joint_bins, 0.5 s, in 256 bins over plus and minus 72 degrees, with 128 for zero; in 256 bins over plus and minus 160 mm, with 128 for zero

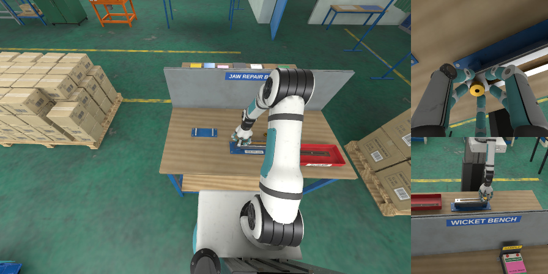R joints 4 47 106 0 27 165, 567 -38 94, 1 0 -100, -98 -20 0, 43, tips 0 -28 146, 27 -7 145, 16 24 145, -15 28 146, -28 -11 146. Torso joints 869. Base. Camera 14 189 944, 56 1 -83, 3 -100 0

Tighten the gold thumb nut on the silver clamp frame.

127 127 129 129 127 105 67 128 127 129 129 127 129 128 127 128 128 126 128 128 129 128 128 128 128 128
